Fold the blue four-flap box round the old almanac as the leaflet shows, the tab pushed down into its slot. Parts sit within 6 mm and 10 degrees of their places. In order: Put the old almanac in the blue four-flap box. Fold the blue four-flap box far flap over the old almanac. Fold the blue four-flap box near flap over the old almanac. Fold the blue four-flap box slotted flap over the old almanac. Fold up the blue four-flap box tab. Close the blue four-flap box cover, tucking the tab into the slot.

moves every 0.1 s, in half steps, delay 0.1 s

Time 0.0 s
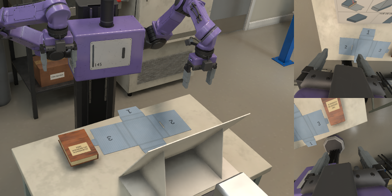C536 R438681537500600500407500463094e373662577 L568694544500600500407500463094e559645627

hold
R500494500 L500494500
R500482500e500482500 L500482500e500482500
R500462500e500464500 L500462500e500464500
R500442500e502444501 L500442500e500448500
R499432502e503436503 L500432500e498442499
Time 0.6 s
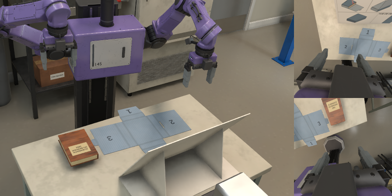C536 R438678536500600500407500463094e373658577 L568690544500600500407500463094e559641627

R499434502e503436503 L499434502e498440499
R500436500e502438501 L500438500e498440499
R500440500e500440500 L500442500e500440500
R500448500e497444497 L500448500e502440501
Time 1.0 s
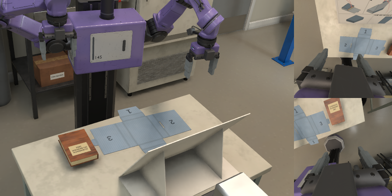C536 R438667537500600500407500464094e374648577 L568680544500600500407500463094e559632627

R502464501e495458496 L502462501e503450503
hold
hold
R500498500
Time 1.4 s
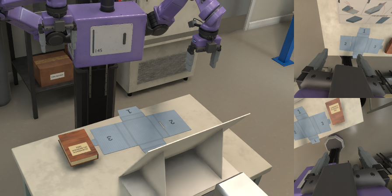C536 R438662537500600500407500464094e373643577 L568674544500600500407500463094e559626627

hold
hold
hold
B500500498
B502500489
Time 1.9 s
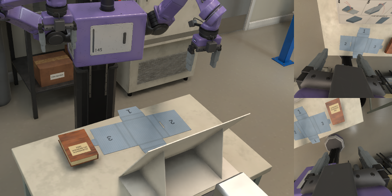C536 R438662537500600500407500464094e373643577 L568674544500600500407500463094e559626627

B504500471
R498500499 L497500497 B506500452
R494502498 L494500495 B508500438
B509499433
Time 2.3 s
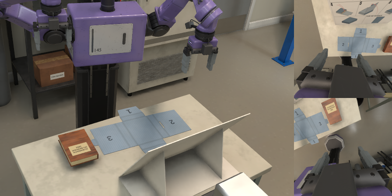C536 R429662538500600500404500472094e366643586 L559674534500600500404500472094e556626615

R494500500 B509499435
L500500500 B508500445
B506500461
B503500480
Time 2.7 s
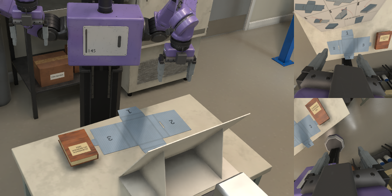C536 R409662543500600500401500488094e357643600 L537674517500600500401500488094e550626599

R506498500 L506500502
hold
hold
L502500501
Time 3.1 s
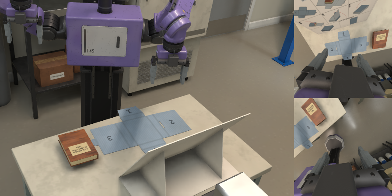C536 R408662545500600500400500491094e357643601 L535674515500600500400500490094e549626598

hold
hold
hold
hold
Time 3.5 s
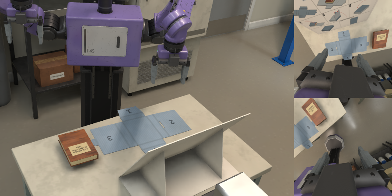C536 R408662544500600500400500491094e357643601 L535674515500600500400500490094e549626598

R509516489503488497462 L489514501505508497462
R518534476502472494500 L472532499514518493500
R531560455504452490500 L450556499522532487500
R541580438502436486500 L433576498527542484500
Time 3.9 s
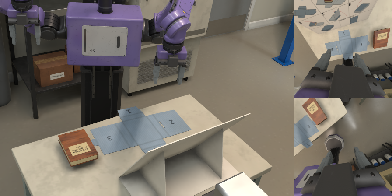C536 R409664543501600501401502483056e357645597 L533677516502600504400502495056e547627595

R547594424500424484500 L423586497530552481500
R551600420500418484500e514566420 L419590499527556481500
R554604417496414486500e522570416 L418590500523560483500
R556608414494410489500 L418592500517562486500
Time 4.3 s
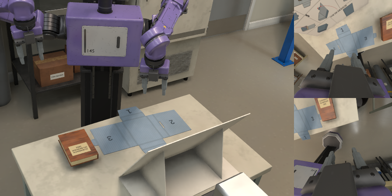C536 R416678531508600504416509447056e359654585 L521689515515598516403511523056e537634586

R556612411492408493500 L413594496514564491500
R556616408491404495500 L410594494508564497500
R556620405491402498500e559574419 L403596490505564504500
R557624404492400501500 L397596488498564511500e475540471
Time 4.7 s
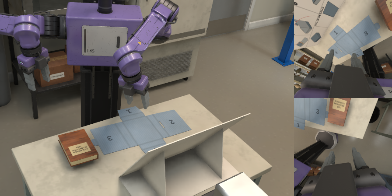C536 R425695518510599506451510413056e366664573 L508704515526595517417513555056e529640580

R558626402489398504500 L391598485494562522500
R560628404488398505500 L388596482491558529500
R557620409486402507500 L391588482490552536500
R551610420488410508500e581574456 L398578483489544538500
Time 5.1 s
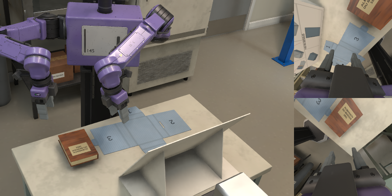C536 R433714503505600505503505400056e378676561 L491719513520598507438507578056e527647576

R541588438489426506500e567562468 L417560486491534535500
R529568454490444505500e550550479 L437544490494524529500e506522490
R519542472492466503500 L463526494e512522492
L480512499496506510500
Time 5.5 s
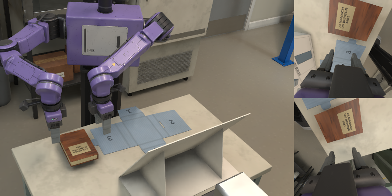C536 R439728493501600502541501409056e388685557 L479729511503600501453501589056e527651573

hold
hold
hold
hold
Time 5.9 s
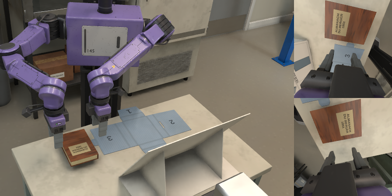C536 R440730492500600500545500411056e388685557 L477730511500600500455500589056e528652573

R504526501501500498500 L495526496502498501500
R510552504501498498500 L490550494
R512574505 L488574492
R513578503 L488578492
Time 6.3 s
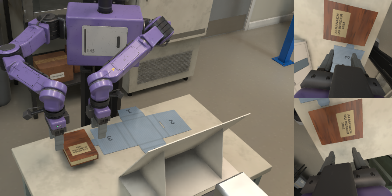C536 R441736492500600500546500411056e388688557 L476736510500600501454499589056e527655571

R510570504e504536501 L490570494
R510556506e504532501 L490556496
R512536508 L488534495
R513518509 L488518495
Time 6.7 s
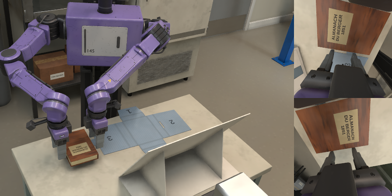C536 R443745493500600500546500411056e389693557 L474745509500600501454499589056e524661569

R513506506 L488508495
R509500505 L491502495
R507494504 L494494498499500502500
R507484504 L494486498
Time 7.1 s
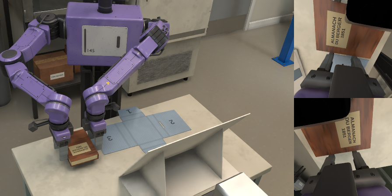C536 R444746493500600500546500411056e389693557 L473746508500600501454500589056e523662569

R507468504 L494468498
R509452505 L493452499
R509444505 L494444500
R509448505 L494448500
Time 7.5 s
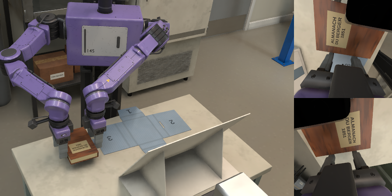C536 R444741493499600500546500411056e389690557 L473741508500600500454500589056e523659570

R509462505 L493462499
L494478498
hold
hold
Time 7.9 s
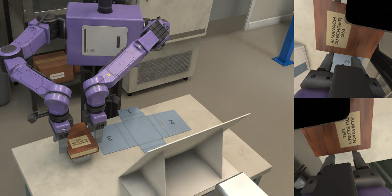C536 R444737493499600500546500411056e389688557 L473737508500600500454500589056e524657571

hold
R533496520e506506500 L517494514
R558496537e514504496 L541494533
R588496558e524502494 L572496552e581444523
R606494570e531496492 L591494566e597438531
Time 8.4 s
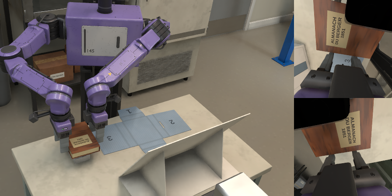C536 R447737495499600500546500411056e390688556 L477737510501600500454500589056e529653572

R616494580501500498500e538494490 L602496572e605440538
R619496582e546494490 L603496576e604446545
R619498582e550494491 L603498576
R619498582e559494490 L603498576
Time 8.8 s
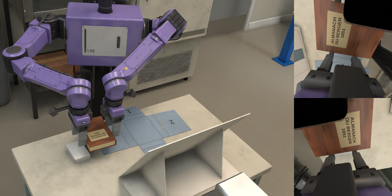C536 R463737506499600500545501411056e397687555 L493737521500600500454500589056e545644579

R621500584e566494491 L606500576500502503500
R621502584e569496494 L606504576
R621508584e572498496 L605510578
R619516582500500497500e581502498 L602518575
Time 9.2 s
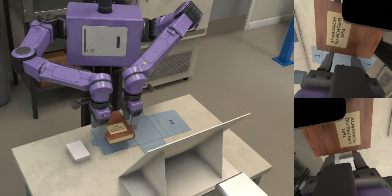C536 R480737518499600500545501411056e407686553 L511737533500600500455500589056e560639588

R616528580e580512503 L599530572
R610536577 L594538568
R597540568501500496500 L580542561
R578534554 L560534547
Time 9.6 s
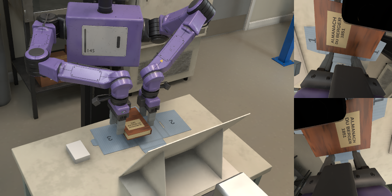C536 R497742529498600500545500411056e419688554 L527742544500600500455500589056e573639597

R552522537 L535522530
hold
hold
L493498499500502500500
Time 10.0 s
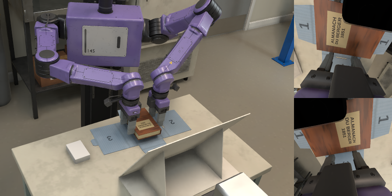C536 R504746534498600500545500411056e423689555 L534746549500600500455500589056e576640600

hold
L493498499
L491500498
R510506506 L491508498
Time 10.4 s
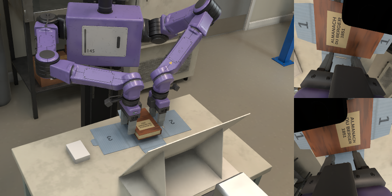C536 R504746534499600500545500411056e423689555 L534746549501600500455500589056e576640600

R512516505501502496500 L493518496
R512522505 L495524496
R512524505e506522502 L494526495
R512520505 L493522496
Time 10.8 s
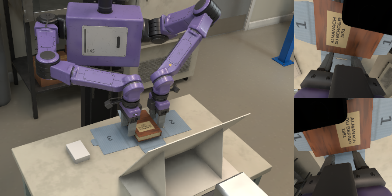C536 R504749534499600500544500410056e424691555 L535750548501600501455500589056e576641598

R509516505 L494518498
R502508501 L499510502
R493498502 L506500502
R482474511 L517478493
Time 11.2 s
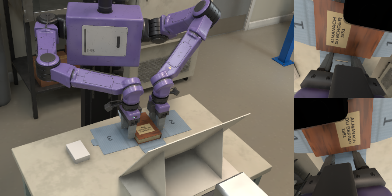C536 R504752534500600500544500410056e423693555 L535752548500600500455500590056e576642597

R472452526 L528454477e523500528
R468444562e454466492 L534446439e516508512
R470452599e456468493 L534452405e503520484
R477468628500502500500e464472495 L531468379502502501500
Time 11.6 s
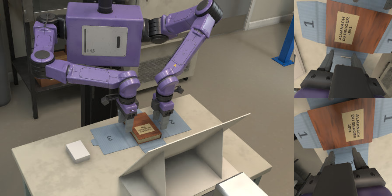C536 R500744541501600500544499410056e417688554 L539745542500600500456500590056e578643599

R484484640499504502500e481472497 L523484364503504503500
R496502642496510499500e501480498 L509504362506510502500
R505520634494512498500e518488500 L495522371507512504500
R507540602494512498500e521506503 L489542406506512502500e459550438
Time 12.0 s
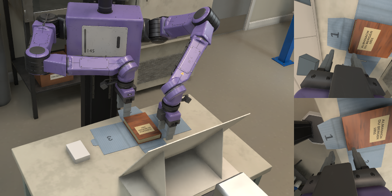C536 R499743562502600497541497409056e415685553 L542744521498600503459496591056e573650587

R506554563 L492554442e468554446
R504544530 L495546475502504501500
R502528510
hold
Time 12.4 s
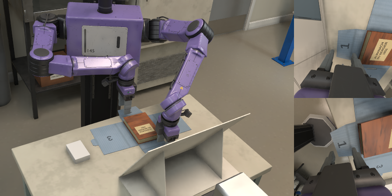C536 R500750570502600495538495407056e418688554 L541751514498600506462494592056e569657580

hold
R499500502
hold
R500502500498500499500 L500504500
R498510499494500498500 L497514500498500499500
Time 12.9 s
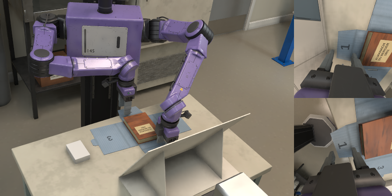C536 R500751570502600496538495407056e418688554 L541751514497600505462494592056e569657580

R500518497488500495500 L493524502
R502518491 L491524508
R506512487493500496500 L488516514
R509504484 L488508516
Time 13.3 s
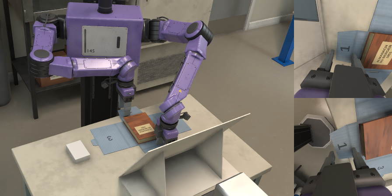C536 R500753569504600491537490408056e417689554 L540754514498600504462496592057e568658580

R507502485 L489508519503500503500
R504498490501498493500 L490506518501500508500
R501496493503498487500 L491504513500500516500
R502496491507496480500 L492502512496498523500
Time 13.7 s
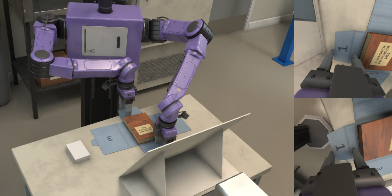C536 R501753568505599491538490408057e416690554 L539754515498600502462497592058e569657581

R504496493508494478500 L495500509495496524500
R507496492507484482500e463534503 L492500506496484520500
R507496495505474488500e476528503 L490500505498474514500
R507492495506474487500e475530505 L490496505497474516500
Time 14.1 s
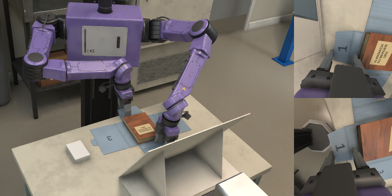C536 R501753568515599497542491410057e410694554 L539753515487599498458496591057e574657584

R505486494513482482500e464528505 L493488505494482522500
R504478493517492475500e448532508 L495478506491492529500
R502472491518500470500e443534511 L496472507488500532500
R502478491512502476500 L496478507492502525500
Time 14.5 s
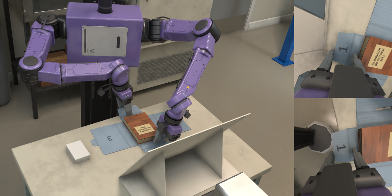C536 R502751568524597506550493414058e404699555 L538751515477597492450495586058e580658589

R502486491 L496486507
hold
hold
hold
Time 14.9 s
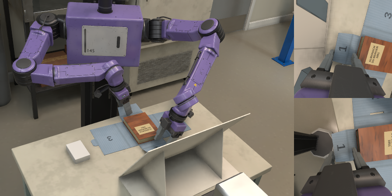C536 R502749568531594511549494413057e401700556 L538749516470595489451495587057e583659592

hold
R502484491499502489500 L496488507499502513500
R503470487500502479500 L495472512500504521500
R506454481494504474500 L491456519505504528500
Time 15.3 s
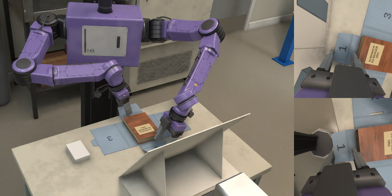C536 R502748567533594511549493413057e399701556 L538748516467594488451494587057e585660593

R509444474487504475505e466498505 L488446526513504525500
R514440462479506479500e483490501 L484442537521506521500
R520438449476506482511e496490499 L479442545524506518500
R527448436476504485500 L476452556524506515500
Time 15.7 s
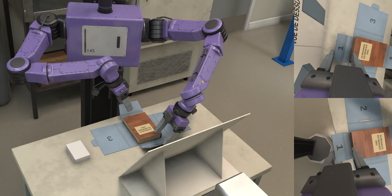C536 R503740564544589505545482413056e395700556 L537740520456590495454483587057e588661597

R530458428482502490518 L472462563518504510500
R532474430491500495500 L473478564509502505500
R529488433500500500506 L473490561500500500500
R527500439506500502500e534500495 L477502554496500499500
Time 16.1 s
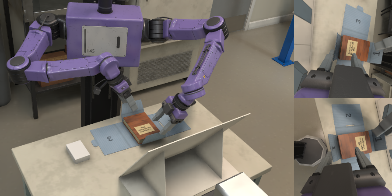C536 R508733553549587496543472414081e398698556 L533734529451587503457473586056e590659601

R524506444506502502504e535504496 L478510547494500498500
R523514452506502502500e533510499 L482516540494500498500e516508524
R521520457506500502500e533512499 L483522535493500496500
R519530463513500506500 L484530531487500491500
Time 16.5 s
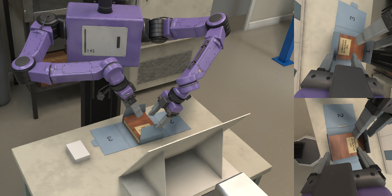C536 R511734545547588499543476413085e404699555 L530736536452588500457477587056e593659606

R515540468522500511500 L486538528478500489500
R512548474531500516500 L489544522469500484500
R509552481532500518500 L491544516466502484500
R506544490525500514500 L494534510474502488500
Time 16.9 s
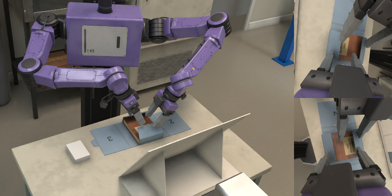C536 R514740540542590511544490411085e411700555 L528741540458590489455490589056e595658610

R502532494515500507500 L495522506
R501518498 L497510503494500498500
hold
hold
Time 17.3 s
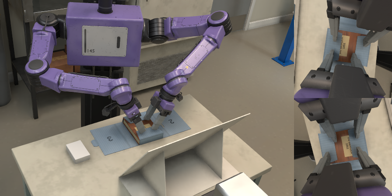C536 R514745539538591519545500411084e414700555 L527745541462590481456500590056e595658610

hold
L509478505
L525458514
L555452534501500496500
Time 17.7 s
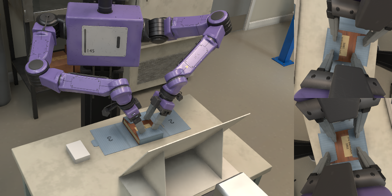C536 R514745539538591519545500411084e414700555 L528743542462590481455500590056e596658613

L583462554504500493500e549550609
R500504500 L606486570509498484500e554600615
L616508580514498475500e549646611
L622526582519498466500e534676598
